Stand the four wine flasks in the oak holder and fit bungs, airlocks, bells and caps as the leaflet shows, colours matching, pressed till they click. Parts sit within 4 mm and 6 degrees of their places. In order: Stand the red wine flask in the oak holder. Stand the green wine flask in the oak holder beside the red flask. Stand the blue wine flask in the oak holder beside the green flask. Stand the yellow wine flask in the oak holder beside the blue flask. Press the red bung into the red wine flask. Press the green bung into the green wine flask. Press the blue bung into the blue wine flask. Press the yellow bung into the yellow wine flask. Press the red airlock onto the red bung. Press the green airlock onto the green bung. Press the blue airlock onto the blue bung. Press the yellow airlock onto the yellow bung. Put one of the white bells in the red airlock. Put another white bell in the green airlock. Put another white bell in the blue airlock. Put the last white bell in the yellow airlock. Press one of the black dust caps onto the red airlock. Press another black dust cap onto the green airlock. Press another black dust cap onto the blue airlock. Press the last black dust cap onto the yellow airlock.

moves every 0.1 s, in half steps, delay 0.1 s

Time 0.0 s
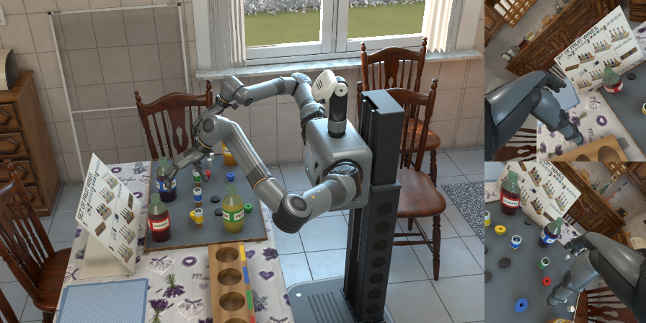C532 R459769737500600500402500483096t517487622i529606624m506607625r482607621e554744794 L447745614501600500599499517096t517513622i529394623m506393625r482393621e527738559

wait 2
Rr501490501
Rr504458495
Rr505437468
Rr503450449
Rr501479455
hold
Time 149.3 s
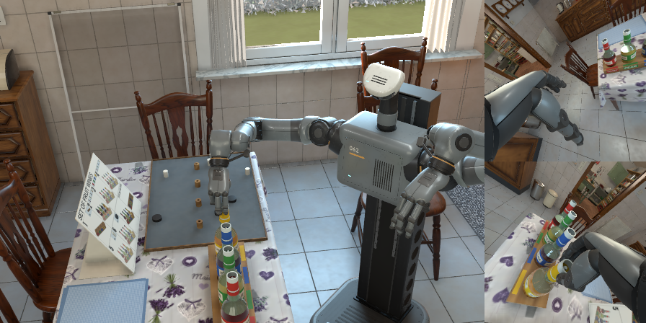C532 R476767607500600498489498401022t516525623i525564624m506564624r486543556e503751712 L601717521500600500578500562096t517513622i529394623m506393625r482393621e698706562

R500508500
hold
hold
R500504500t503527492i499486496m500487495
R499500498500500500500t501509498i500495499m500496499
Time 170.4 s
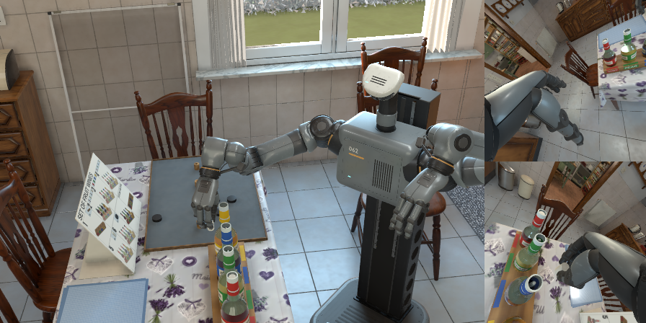C532 R470754568500600501467501406012t517531623i525559625m506559624r486543556e498757659 L600717521500600500578500562096t517513622i529394623m506393625r482393621e698707561

R549498428498488501500t501511497m500496498
R536504451497492500500t502514496i499491497m500494498
R521510472497496500500t502513496i499492497m500495498
R509510486t502512496
R502506496t502512497
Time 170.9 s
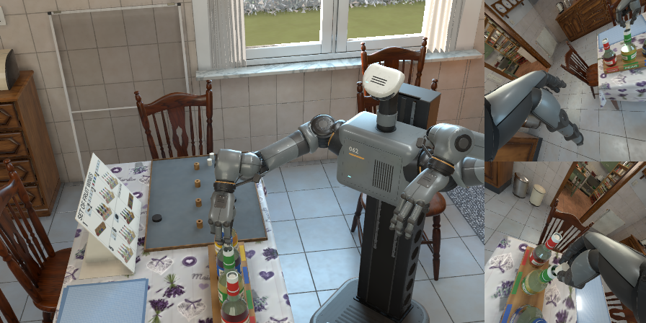C532 R480755553500600500475500403011t516531623i525559625m506559624r486543556e500756650 L600717521500600500578500562096t517513622i529394623m506393625r482393621e698707561

hold
hold
hold
R501506504491498504500
R500512507483498508500
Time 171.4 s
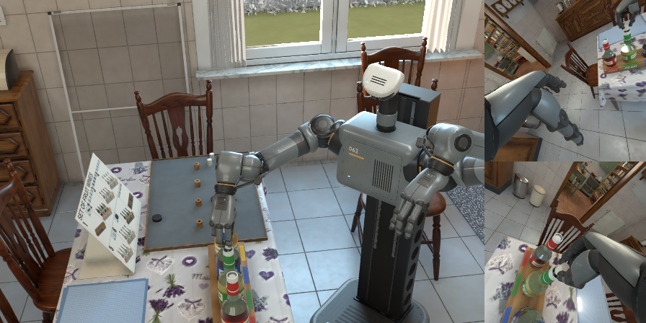C532 R481755553499600499475499403012t516531623i525559624m506559624r486543556e500757652 L600717521500600500578500562096t517513622i529394623m506393625r482393621e698707561

R500516507486500505500
R500518503
R500516500
R502512499
hold
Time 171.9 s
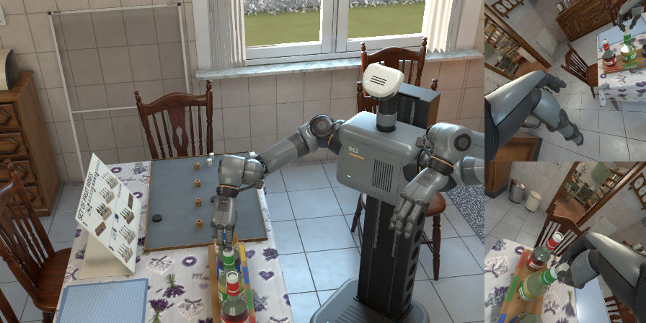C532 R480759554496600491476491403012t516531623i525559624m506559624r486543556e501762656 L600717521500600500578500562096t517513622i529394623m506393625r482393621e698707561

hold
Rt503512497i500493498m500496499
R500500500
Rt502509498i500495499m500497499
R500502500t500503499i500498499m500499499
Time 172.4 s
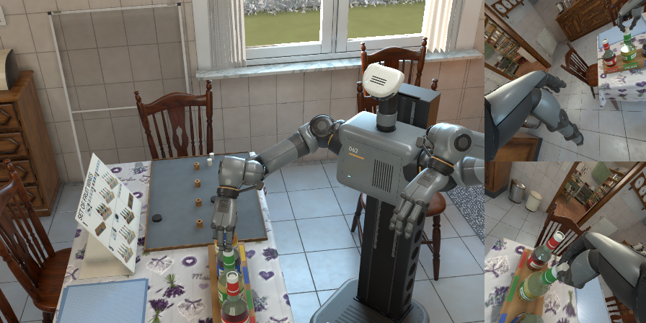C532 R481760554496600491476491403012t517531623i525560625m506559625r486543556e501763656 L600717521500600500578500562096t517513622i529394623m506393625r482393621e698707561

R500502500t499499500i500500499m500500499
Rt499498500i500501500m500501500
Rt500498500i500501500m500502500
Rt500498500i500502500m500503500
R500496500t500495500i501507500m500508500r500499502
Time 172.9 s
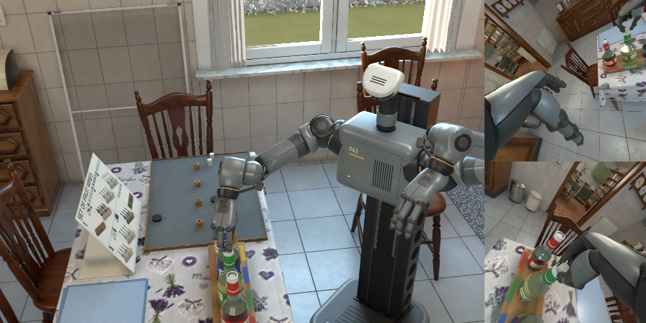C532 R481760554496600491476491403017t516528623i525561625m506561624r486543556e501763656 L600717521500600500578500562096t517513622i529394623m506393625r482393621e698707561

R498482504t501490500i501513500m500512500r500499505
R493468510500502500500t501486500i502516500m500516500r500498506
R482468529500504500500t501487500i501514500m500514500r500498506
R467478552500508500500t500493500r500499505
R452494579502510499500r500500504
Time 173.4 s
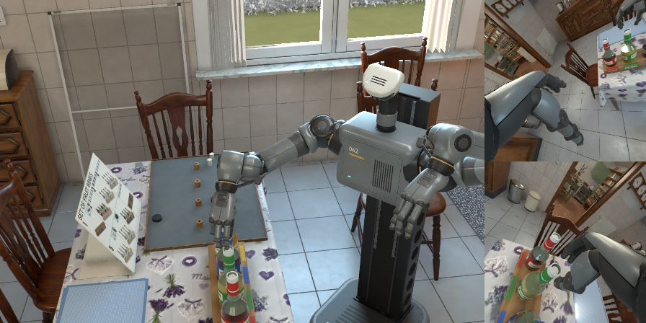C532 R478754558496600492474491404051t517513623i527580625m506580624r487540563e499761659 L601717521500600500578500562096t517513622i529394623m506393625r482393621e698707561

R441502597502512499500
R435508604502516499500
R435512607502518499500
R439516606502518499500
R442518606502518499500
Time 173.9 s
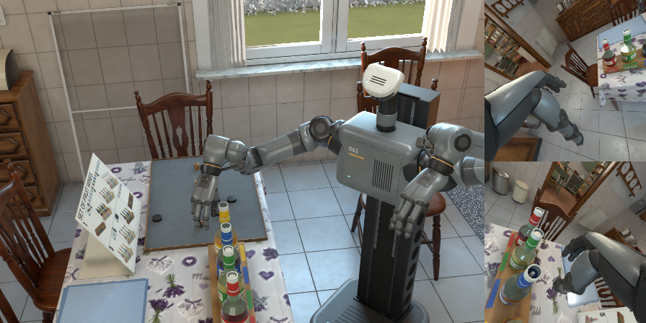C532 R462756585496600493460491409054t517512623i527582625m506582624r487540566e498765680 L600717521500600500578500562096t517513622i529394623m506393625r482393621e698707561

R446520608502518499500
R447522610502520499500
R450524610503522500500
R454524612504524499500
R460526613503524498500
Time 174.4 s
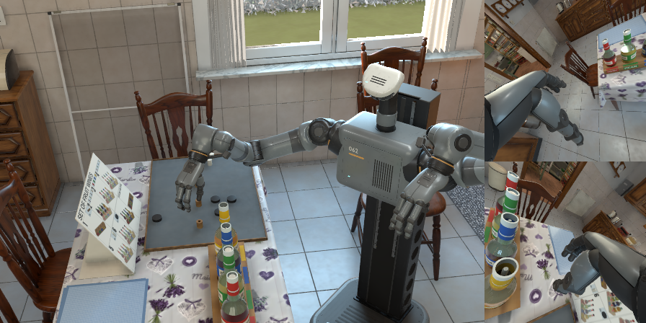C532 R448762615495600494444492418054t517512623i527582625m506582624r487540566e504769700 L600717521500600500578500562096t517513622i529394623m506393625r482393621e698707561

R464528612502524499500
R469532616502526499500
R473532618503526498500
R479532618503526498500
R485534616503528498500
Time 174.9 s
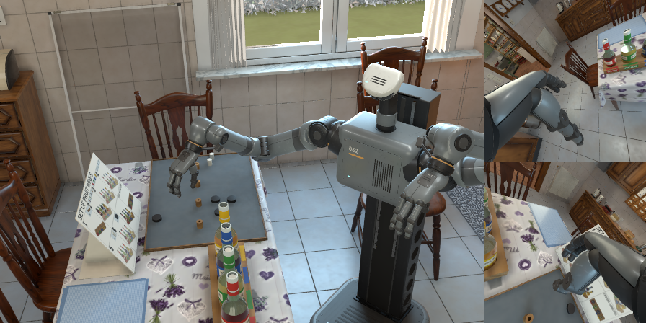C532 R439770646495600496426494433054t517512623i527582625m506582624r487540566e515775715 L600717521500600500578500562096t517513622i529394623m506393625r482393621e698707561

R491536617503530498500
R495536616502528499500
R499536618502528499500
R502536619503530498500
R505538619502530496500
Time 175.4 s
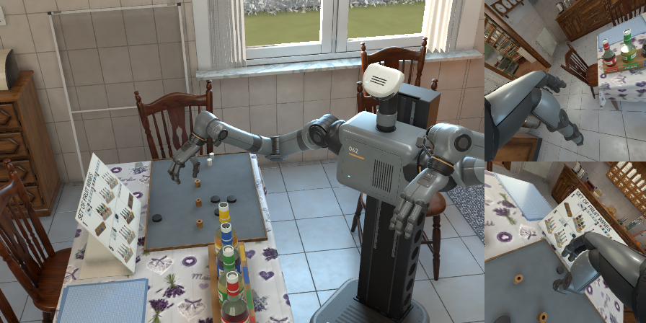C532 R438779679496600498411495455054t517512623i527582625m506582624r487540566e529782725 L600717521500600500578500562096t517513622i529394623m506393625r482393621e698707561

R507538615500530497500
R511540617502530499500
R514538615502528499500
R514538615500528497500
R515540614502528496500
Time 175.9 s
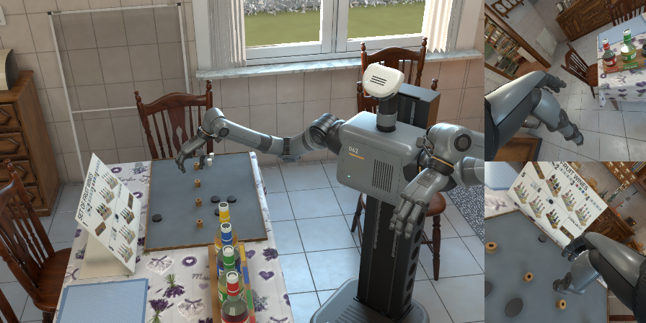C532 R440789710497600499402497481054t517512623i527582625m506582624r487540566e543787730 L600717521500600500578500562096t517513622i529394623m506393625r482393621e698707561

R517540615502528496500
R517540615502528499500
R518542614502528499500
R520540613502526499500
R520542613502524499500
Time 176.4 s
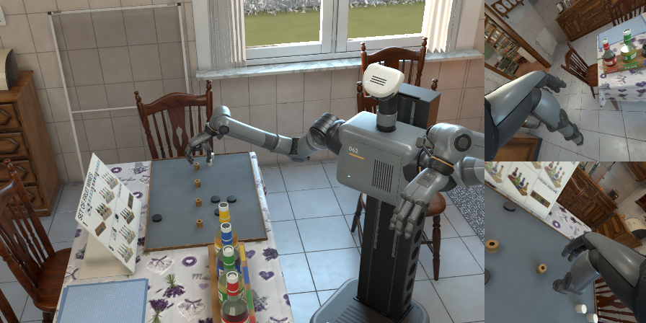C532 R445800742499600500400499507054t517512623i527582625m506582624r487540566e552789733 L600717521500600500578500562096t517513622i529394623m506393625r482393621e698707561

R519544611500522500500
R519544601500520500500
R516542588502516499500
R510536563502512499500
R506528538500508500500
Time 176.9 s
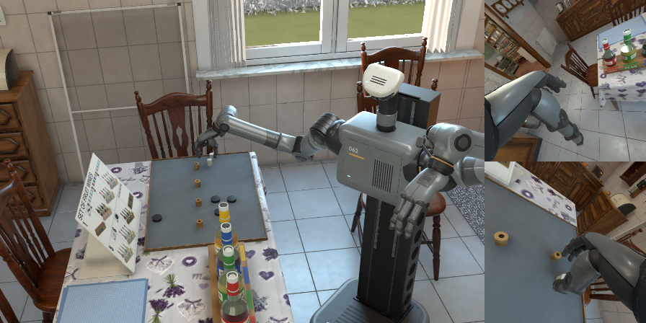C532 R450812769500600499403501525054t517512623i527582625m506582624r487540566e554788734 L600717521500600500578500562096t517513622i529394623m506393625r482393621e698707561

R502518516
R501508504
hold
hold
hold
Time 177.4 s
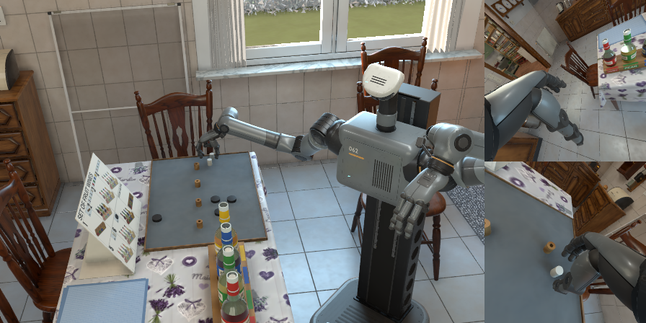C532 R451815773500600499404500528054t517512623i527582625m506582624r487540566e554788734 L600717521500600500578500562096t517513622i529394623m506393625r482393621e698707561

R500512500t500504500i500497500m500497500
R500526500503500500500t500510500i499492500m500492500
R500528500t500513500i499488500m500488500
R500520500t500511500i499488500m500488500
R500512500t500510500i499487500m500488500
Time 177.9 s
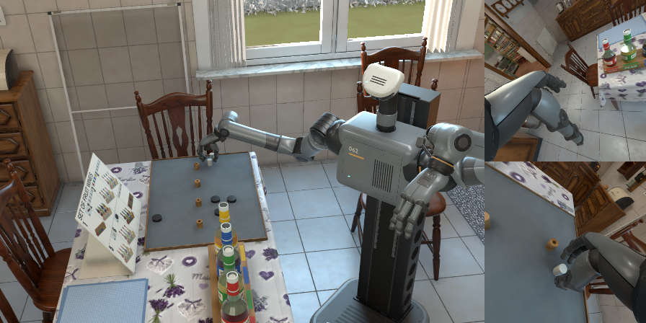C532 R450820773500600501404500528034t517522624i526572625m506572625r487540566e555789733 L600717521500600500578500562096t517513622i529394623m506393625r482393621e698707561

Rt500509500i499489500m500488500
Rt500509500i499494500m500495500
Rt501500500m500496500
Rt501509497i499493498m500496498r500500499
Rt503520492i499487495m500490495r500500497
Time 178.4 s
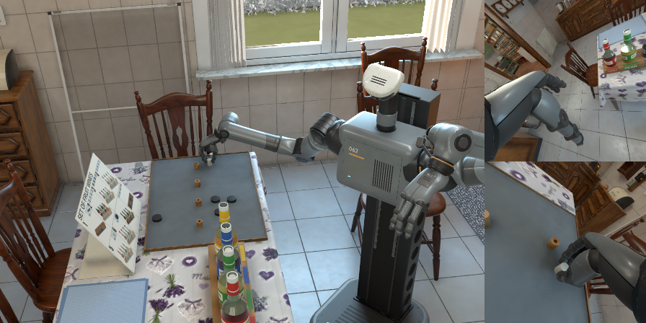C532 R450821773500600501404500528014t517530624i525561625m506560625r487540566e555789733 L600717521500600500578500562096t517513622i529394623m506393625r482393621e698707561

Rt502524491i499487495m500491495
Ri499485495m500491496r500500497
R500494500t502515495i499489496m500494498r500500497
R501474494500496500500r500500497
R499450486500492500500t503514496i499489497m500495498r500500497
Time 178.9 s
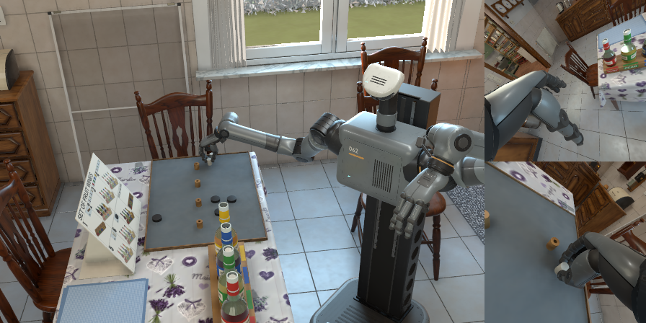C532 R451818772500600501404500527011t516532623i525561625m506559624r487540561e555789733 L600717521500600500578500562096t517513622i529394623m506393625r482393621e698707561

R497430462500488500500t502514496i499490497r500500497
R495424436500482500500t502513496
R492428413500476500500t502514496r500501498
R491438399497474500500t502515495i499489496
R489444388497472500500t502517495i499488496m500494498r500501499
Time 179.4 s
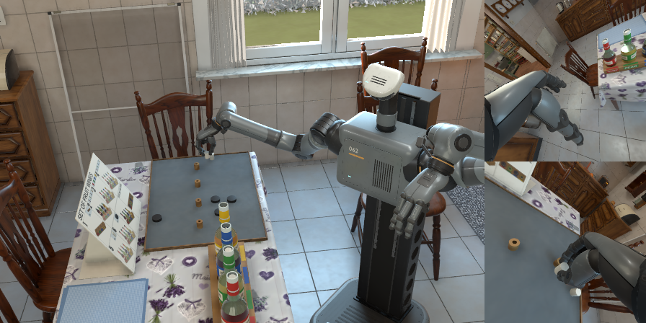C532 R449800754500600501400500509012t516531623i525561625m506559624r487541558e554787735 L600717521500600500578500562096t517513622i529394623m506393625r482393621e698707561

R487450387499470498500r500501499
R485456384499468498500r500501499
R484458382498468501500t503517495r500501499
R484460382498468501500
R485462384499468498500t503515495i499489496e456482495
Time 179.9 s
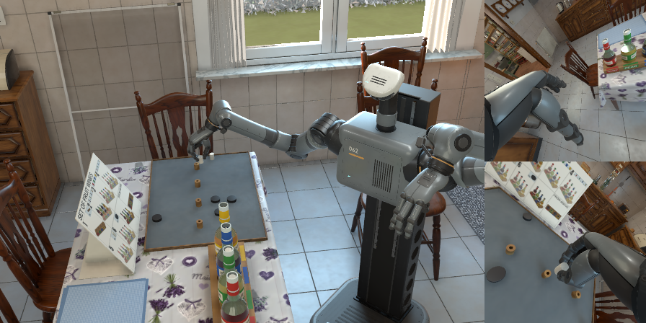C532 R445788722499600501402500480011t516532623i525561625m506558624r486543556e546785733 L600717521500600500578500562096t517513622i529394623m506393625r482393621e698707561

R483462385499466498500
R483462385497466500500t502514496m500496498
R485462384498466501500t502513496i499490497
R488462384498466501500t502515495
R492460383498468501500t502514496
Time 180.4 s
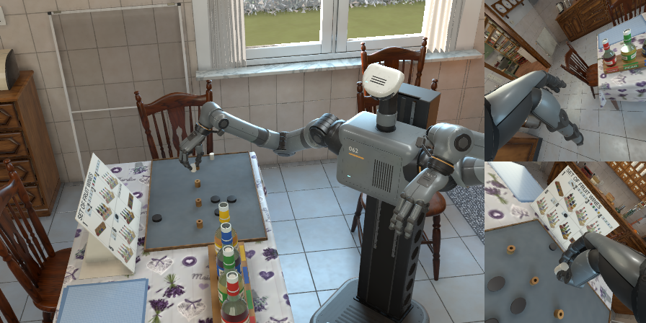C532 R441778691500600501413500450012t517531623i525561625m506558624r486543556e531779730 L600717521500600500578500562096t517513622i529394623m506393625r482393621e698707561

R495460384497468500500t502515495i499489496
R501460384499468498500m500495498
R506460385500468500500
R515460386498468501500t502516495
R522460383497468500500i499489496
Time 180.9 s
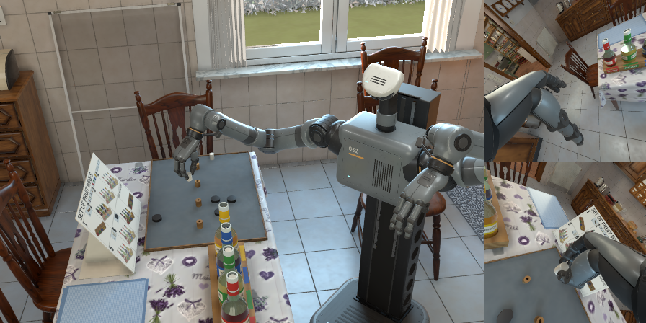C532 R442767659500600501432501427012t517531623i525561625m506558624r486543556e516770722 L600717521500600500578500562096t517513622i529394623m506393625r482393621e698707561

R528462384497470500500i499488496
R535466386498472501500
R542468386498472501500
R546470388497474500500
R550474390497474500500
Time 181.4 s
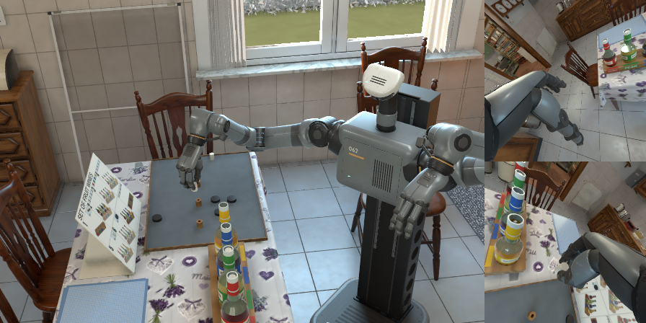C532 R452758629500600501454501411012t516531623i525561625m506558624r486543556e504761710 L600717521500600500578500562096t517513622i529394623m506393625r482393621e698707561

R553478390497476500500
R555480391497478500500
R560484390497478500500
R562486393497480500500
R562490396497482500500
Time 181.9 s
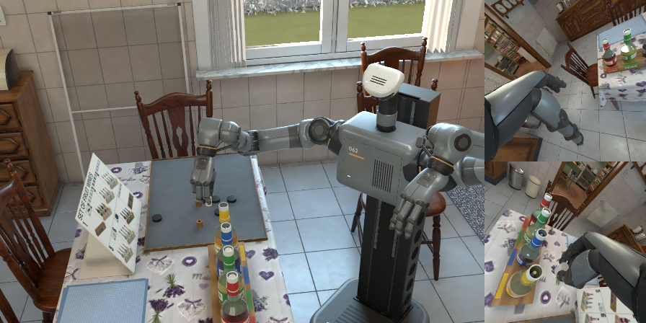C532 R467753600500600501473501404012t516531623i525561625m506558624r486543556e497757692 L600717521500600500578500562096t517513622i529394623m506393625r482393621e698707561

R557496407497484500500
R548500421497488500500
R535508446497492500500
R520512467498494501500t502513496i499490496m500496498
R509510486t502512497i499490497m500497499
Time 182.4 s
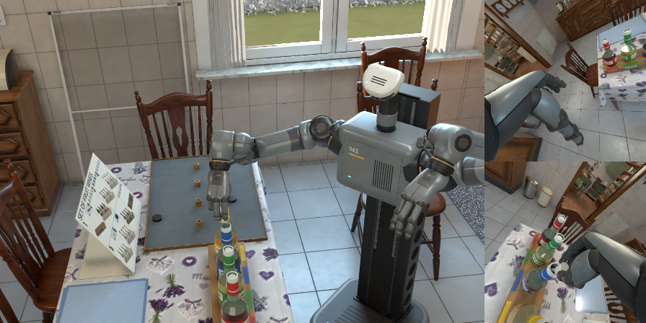C532 R478754581500600500483500401012t516531623i525561625m506558624r486543556e495756678 L600717521500600500578500562096t517513622i529394623m506393625r482393621e698707561

Rt502511497i499491497m500498499
Rt502512497m500497499
R500500500499500498500
hold
hold
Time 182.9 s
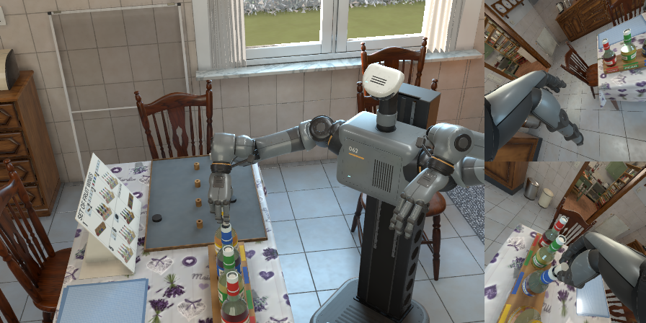C532 R478755581500600500484500401012t516531623i525561625m506559624r486543556e495757678 L600717521500600500578500562096t517513622i529394623m506393625r482393621e698707561

R500504503491500502500
R499510506482500503500
R499516506487500502500
R500518503t502511497m500498499
R502516499499500498500
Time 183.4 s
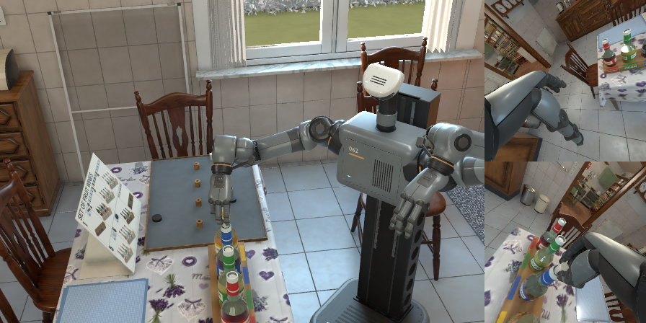C532 R478758581499600491484491402012t516531623i525561625m506559624r486543556e497761682 L600717521500600500578500562096t517513622i529394623m506393625r482393621e698707561

R500512497
R500506500
hold
hold
R500500500
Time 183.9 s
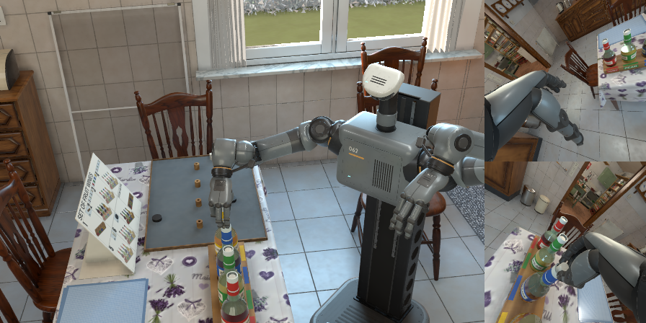C532 R478760581500600491484491402012t516531623i525561625m506559624r486543556e497762683 L600717521500600500578500562096t517513622i529394623m506393625r482393621e698707561

Rt502508498i499493498
Rt501503500i500498500m500499500
R500502500t500499500i500501500m500501500
Ri500501500m500502500
Rt500498500i500502500m500502500
Rt500498500i500502500m500503500
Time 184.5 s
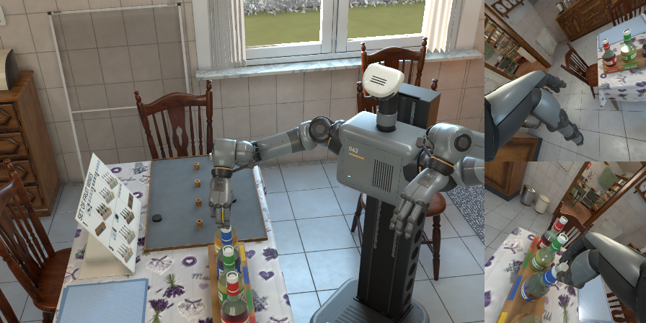C532 R478760581500600491484491402015t517529624i525562625m506560624r486543556e497762683 L600717521500600500578500562096t517513622i529394623m506393625r482393621e698707561

R500496500t500494500i501506499m500507500r500499502
R498482504t500487500i501511499m500512500r500499505
R494468509500502500500t500485500i501515500m500516501r500498506
R483468528500506500500t500488500i501513500m500514500r500498506
R469480551500510500500t500494500r500499505
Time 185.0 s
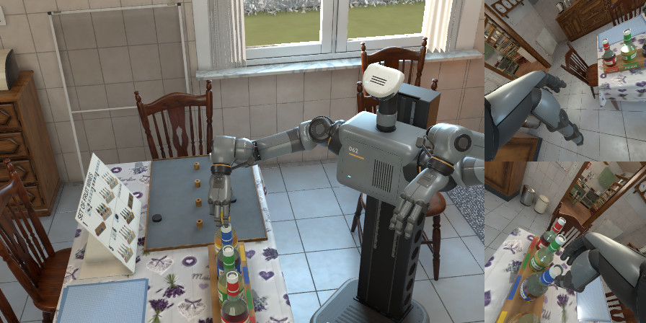C532 R477755582499600491483491402044t517515624i526577625m506576625r487541562e497760684 L600717521500600500578500562096t517513622i529394623m506393625r482393621e698707561

R453494578502514499500r500500504
R442504596502518499500
R439510606503520500500
R442514609503522500500
R446518608503524500500
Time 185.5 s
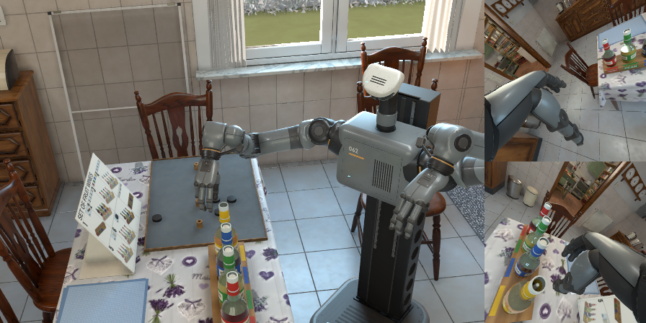C532 R463755606498600492467492406054t517511624i527582625m506582624r487540566e501761702 L600717521500600500578500562096t517513622i529394623m506393625r482393621e698707561

R446520608502526499500
R450522610502528499500
R454526612504528499500
R457528612504530499500
R460530613503530500500
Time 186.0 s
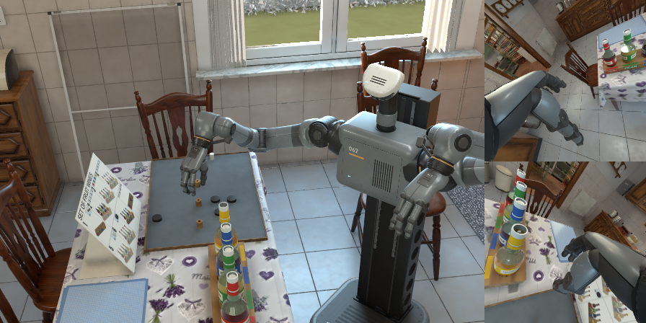C532 R450761636497600494445493417054t517511624i527582625m506582624r487540567e511767718 L600717521500600500578500562096t517513622i529394623m506393625r482393621e698707561

R464532612502532499500
R468532614503532498500
R472534616503532498500
R477536615504534499500
R482536616504534499500
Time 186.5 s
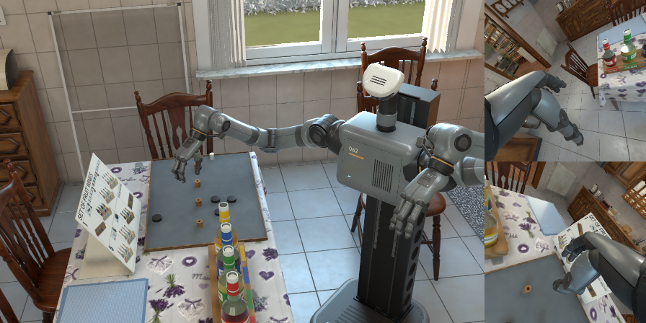C532 R442769667496600496423495436054t517511624i527582625m506582624r487540567e524774727 L600717521500600500578500562096t517513622i529394623m506393625r482393621e698707561

R486538618502534499500
R491540617502534499500
R493542618503536498500
R499540616503534498500
R504542615502534499500
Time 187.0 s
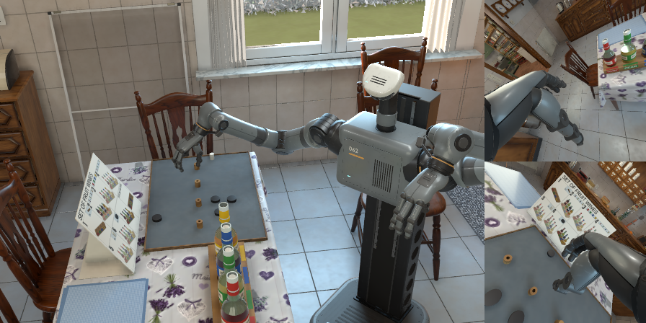C532 R439780699497600498407496464054t517511624i527582625m506582624r487540567e536780733 L600717521500600500578500562096t517513622i529394623m506393625r482393621e698707561

R507544615502534499500
R509544616502534499500
R514542615502532499500
R517542612500532497500
R520544613502532496500
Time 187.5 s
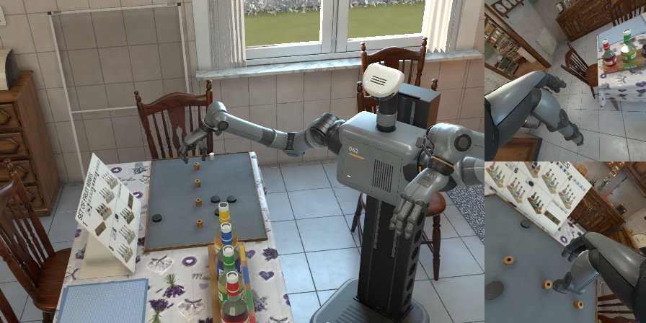C532 R442791730498600499400498494054t517511624i527582625m506582624r487540567e548784735 L600717521500600500578500562096t517513622i529394623m506393625r482393621e698707561

R520546613503530498500
R520544610502528499500
R523544610502526499500
R524546612502526499500
R522546606500524500500
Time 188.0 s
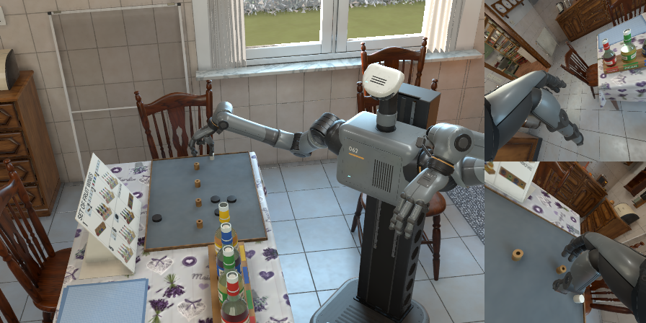C532 R447803761500600500402500521054t517511624i527582625m506582624r487540567e554785736 L600717521500600500578500562096t517513622i529394623m506393625r482393621e698707561

R521544597500522500500
R518538587502518499500
R514532565502512499500
R508524541503508500500
R503512520
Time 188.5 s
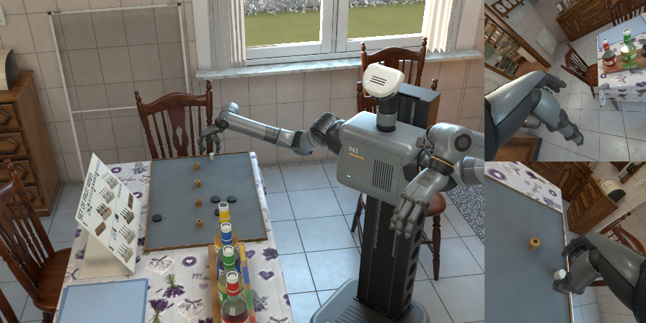C532 R452814783501600499407501537054t517511624i527582625m506582624r487540567e554784737 L600717521500600500578500562096t517513622i529394623m506393625r482393621e698707561

R499504506
R499500498500500500500
hold
R500500500
hold
R500502500t500504500i500497500m500497500
R500512500t500509500i499492500m500492500
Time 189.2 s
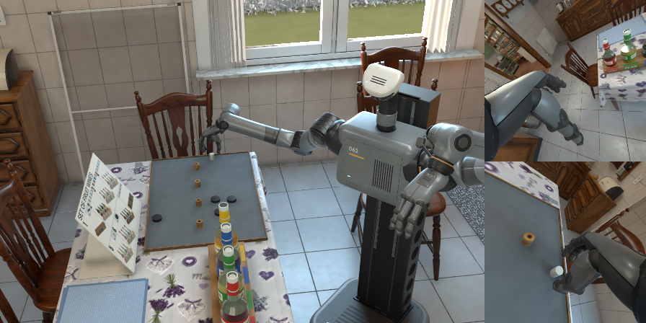C532 R452815785500600500407500538054t517511624i527582625m506582624r487540567e554784737 L600717521500600500578500562096t517513622i529394623m506393625r482393621e698707561

R500524500t500513500i499488500m500488500
R500526500t500511500i499488500m500488500
R500522500t500510500i499488500m500488500
R500514500t500510500i499489500m500489500
Rt500509500i499494500m500495500
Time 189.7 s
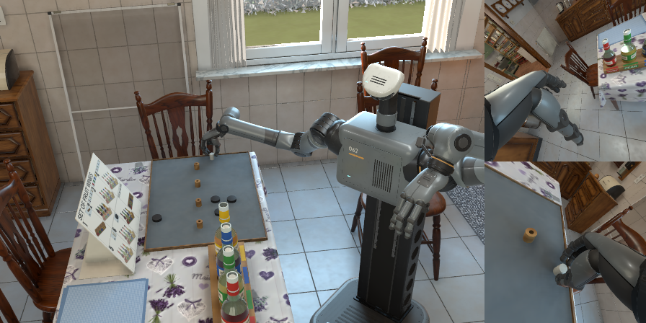C532 R452820785501600500407501538021t517527624i525565625m506565625r487540567e554785736 L600717521500600500578500562096t517513622i529394623m506393625r482393621e698707561

Rt500504500i500496500m500496500
Rt501507497i500494498m500497498r500500499
Rt502515494i499490496m500493496r500500497
Rm500494497
Rt502513496r500500497
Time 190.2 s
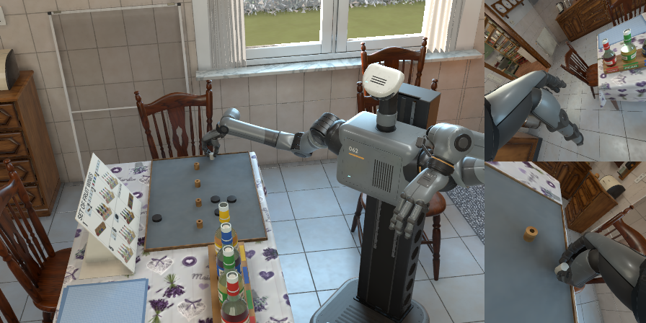C532 R452821785501600500407500538011t516532623i525561625m506559623r487540565e554785736 L600717521500600500578500562096t517513622i529394623m506393625r482393621e698707561

Rt502515495i499490497m500494498r500500497
R500496497t502516495r500500497
R501484484500496503500r500500497
R499470466498492501500r500500497
R496454435500486500500
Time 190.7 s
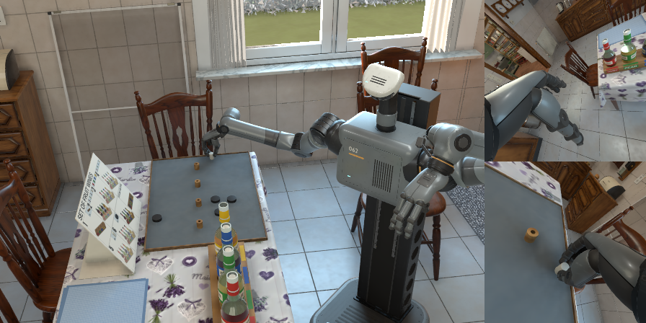C532 R452818783499600500407499536011t516532623i525561625m506559624r487540560e555786736 L600717521500600500578500562096t517513622i529394623m506393625r482393621e698707561

R490444410500480500500t502514496r500501498
R486440395500476500500
R481438392499472498500t503517494i499489496m500493497r500501499
R477438392499470498500t503519494i499488496r500501499
R473436390499468498500t503520493m500493497r500501499
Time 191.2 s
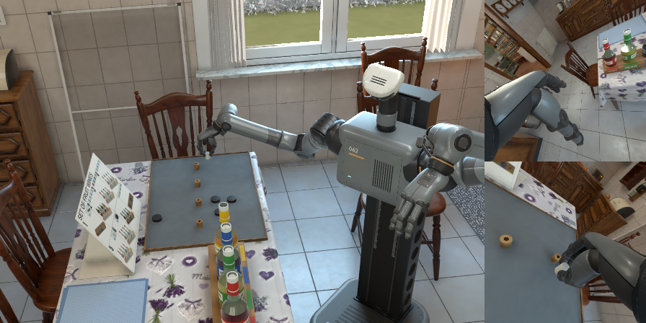C532 R449803757500600500401499516011t516532623i525560625m506559624r487542557e554786736 L600717521500600500578500562096t517513622i529394623m506393625r482393621e698707561

R473438390499466498500t503519494r500501499
R471438389498464501500
R475438386498462501500t502518494
R480442387497462500500t502517494i499489496e453472500
R487444387499462498500t502516495m500494498
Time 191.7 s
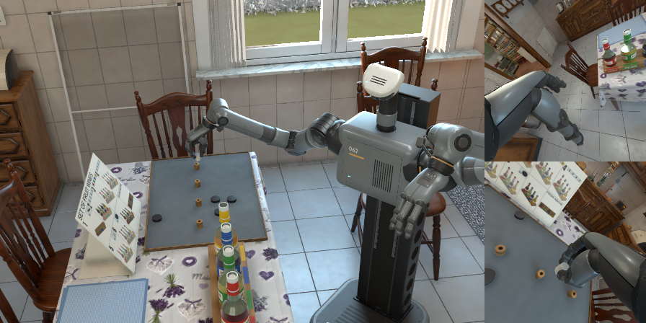C532 R442786727500600500402500482011t516532623i525560625m506559624r486543556e543780736 L600717521500600500578500562096t517513622i529394623m506393625r482393621e698707561

R496448385500462500500
R505450381498462501500t502515495
R513452380497462500500i499490496
R521456382497462500500t502514496i499490497
R527460382498460501500m500495498
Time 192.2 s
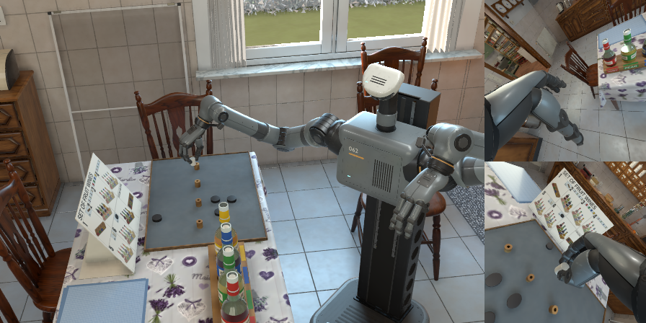C532 R443773695500600500414500449011t516532623i525560625m506559624r486543556e531775733 L600717521500600500578500562096t517513622i529394623m506393625r482393621e698707561

R534462382500460500500
R538464384499464498500
R541466384497464500500
R542468383497464500500t503513496i499491497
R544468382497466500500
